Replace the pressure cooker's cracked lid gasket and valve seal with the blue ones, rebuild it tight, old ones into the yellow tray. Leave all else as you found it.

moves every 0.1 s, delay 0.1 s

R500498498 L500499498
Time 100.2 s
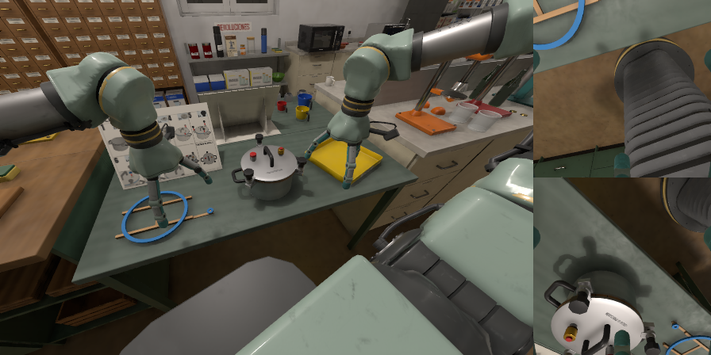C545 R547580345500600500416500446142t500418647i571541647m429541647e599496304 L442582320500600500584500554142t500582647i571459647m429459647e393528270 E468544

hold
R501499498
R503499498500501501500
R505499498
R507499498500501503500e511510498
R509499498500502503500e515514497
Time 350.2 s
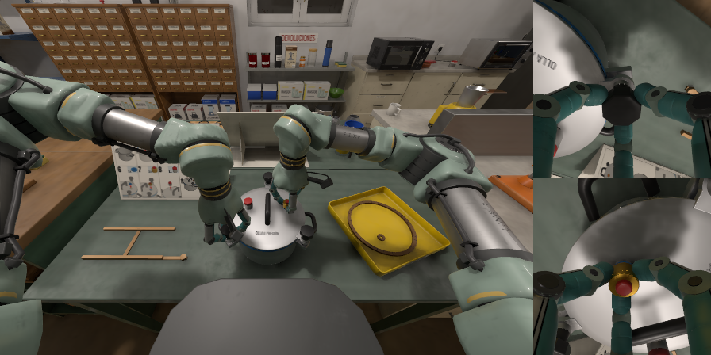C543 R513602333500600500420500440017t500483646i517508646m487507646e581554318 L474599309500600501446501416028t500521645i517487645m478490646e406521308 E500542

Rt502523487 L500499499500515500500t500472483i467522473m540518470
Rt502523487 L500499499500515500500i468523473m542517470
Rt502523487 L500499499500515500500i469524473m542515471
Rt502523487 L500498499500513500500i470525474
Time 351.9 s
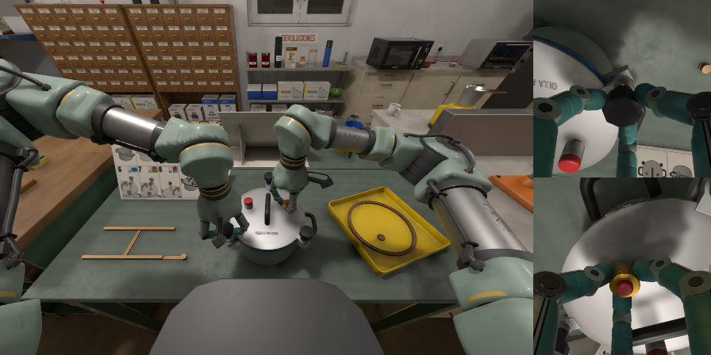C543 R513602333500600500420499439018t500484646i517509646m487507646e581554319 L474599309500600501425500434028t500521645i514485645m476493646e407520308 E500542

R500499499500497500500t500499500i501500500m499500500 L501499498500498500500t500501500i501500500m499500500
R500499499500496500500t500497500i501501500m498501500 L500499498500497500500t500502500i502499500m499498500
R500497498500496500500t500497500i502502500m497501500 L500498499500497500500t500503500i503499500m498498500
R500492498t500495500i503503500m494503500 L500493499t500505500i507498500m498496500
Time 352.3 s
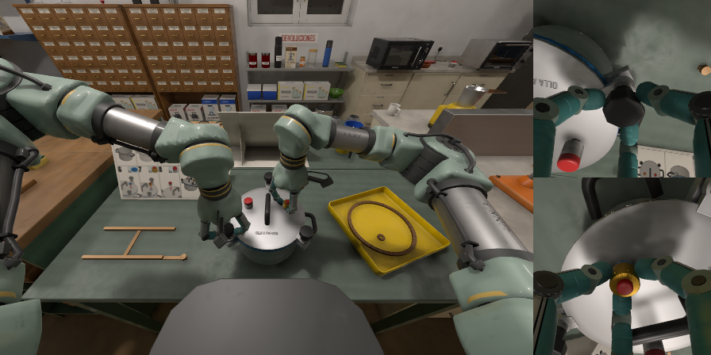C543 R513602333500600499423499436023t500481647i520510647m485509646e581553319 L474599309500600501426501432034t500523646i516483646m472492646e407520308 E500542

R500484499t500486500i512508500m486508500 L500485499t500514500i517495500m491490500
R500473499t500483500i514508500m484510500 L500473499t500512501i515497501m493490500
R503466498500499500500t500486500i510506500 L498466499500497500500t500509501i511499501m496493500
R510465494500495500500 L491465499500489500500
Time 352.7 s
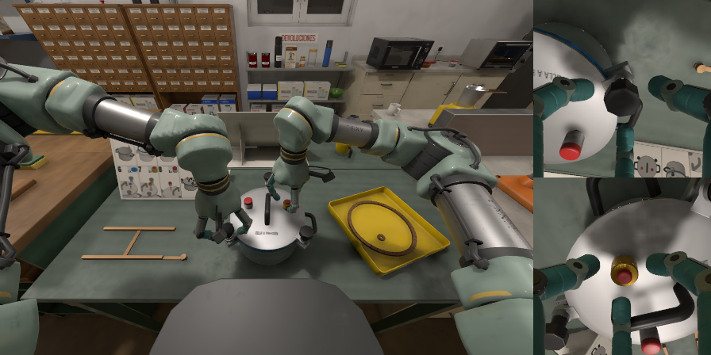C543 R513595333500600500424499435055t500465647i532518647m470517646e581548318 L473593309500600501427501431058t500536646i531480646m466482646e406516306 E500542

R520469490500490500500 L481468499500477500500t500502500i502501500m501499500
R534473485501484500500 L467472500500463500500
R545476481500479500500 L456474502500452500500
R553478477500475500500 L449478502500445500500
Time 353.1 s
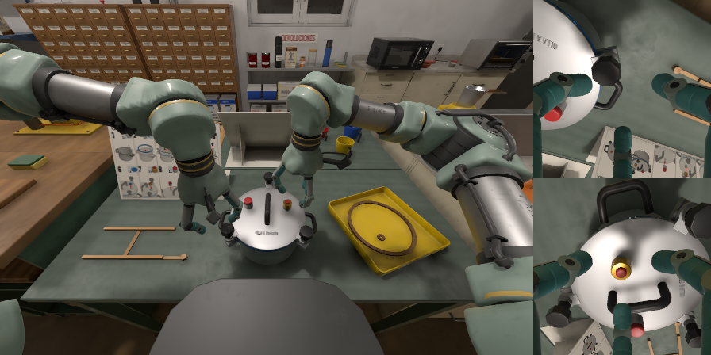C543 R523586329499600500434500425059t500462647i533519647m468519646e590541314 L464583309500600501456501410060t500538646i532481646m467481646e396512298 E500542

R556479475500472500500 L447480502500442500500
R557481475500471500500 L447483502500442500500
R558482475500471500500 L447484502500443500500e461505461
R558483475500471499500 L448485502500447500500
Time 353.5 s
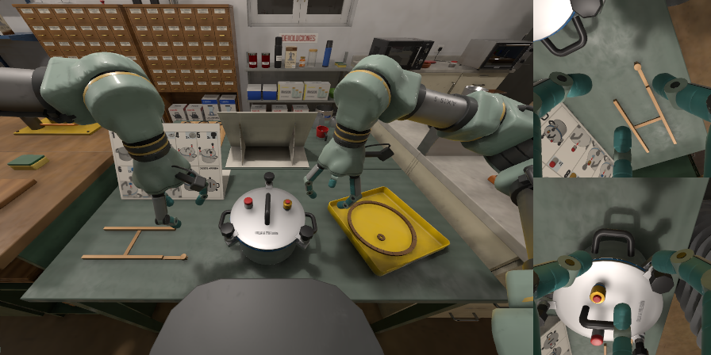C543 R541579322499600500462500407059t500462647i533519647m468519646e608536303 L446577311500600500521500402060t500538646i532481646m467481646e381514285 E500542

R557484475500472499500 L452487502500454500500
R554485476500475499500 L463490501500466501500
R548488479499479500500 L475493500500478501500
R537491484499485500500 L488496500
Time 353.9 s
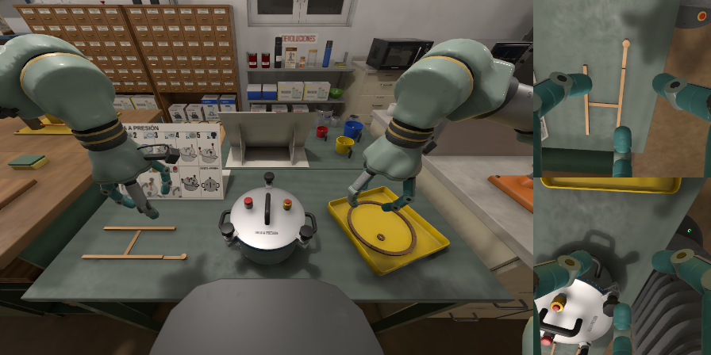C543 R558575315499600500488500401059t500462647i533519647m468519646e620533291 L433574312501600500560500420060t500538646i532481646m467481646e373516276 E500542

R525494489500490500500
R513496494
hold
hold
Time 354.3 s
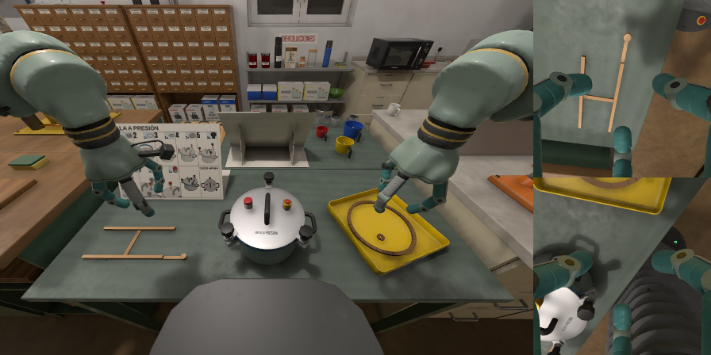C543 R566573311499600500500500400059t500462647i533519647m468519646e627532281 L431573312500600500564500424060t500538646i532481646m467481646e372516274 E500542

hold
hold
hold
hold
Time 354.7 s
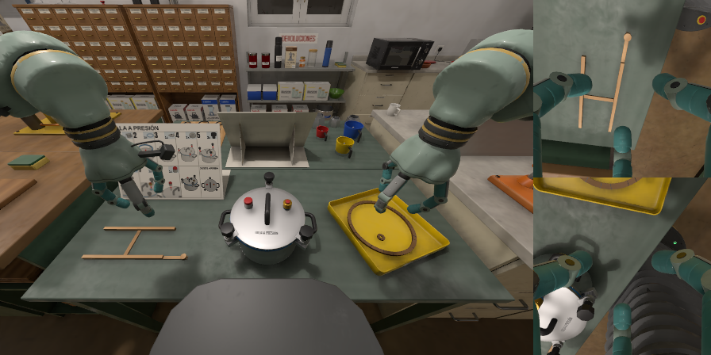C543 R566573311499600500500500400059t500462647i533519647m468519646e627532281 L431573312500600500564500423060t500538646i532481646m467481646e372516274 E500542

hold
hold
hold
hold
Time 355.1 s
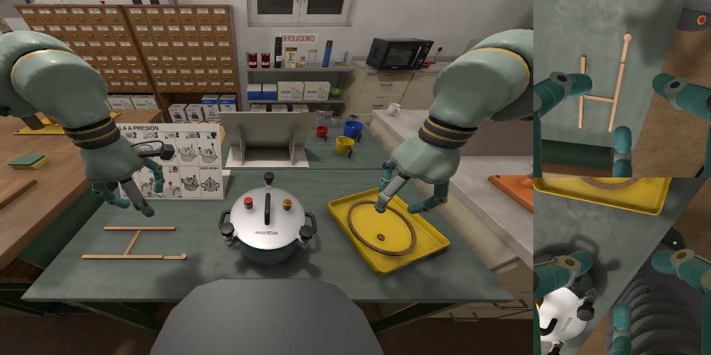C543 R566573311499600500500500400059t500462647i533519647m468519646e627532281 L431573312500600500564500423060t500538646i532481646m467481646e372516274 E500542

hold
hold
hold
hold
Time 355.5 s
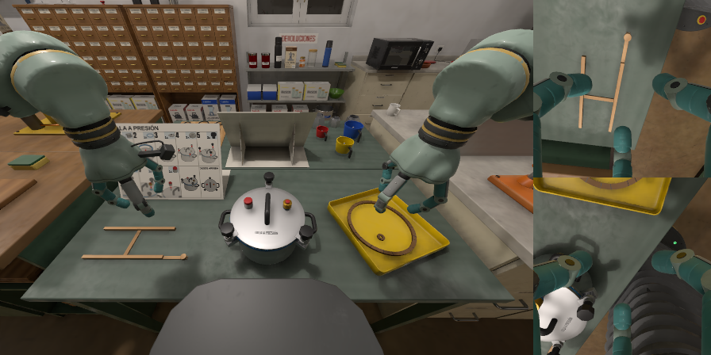C543 R566573311499600500500500400059t500462647i533519647m468519646e627532281 L431573312500600500564500423060t500538646i532481646m467481646e372516274 E500542

done
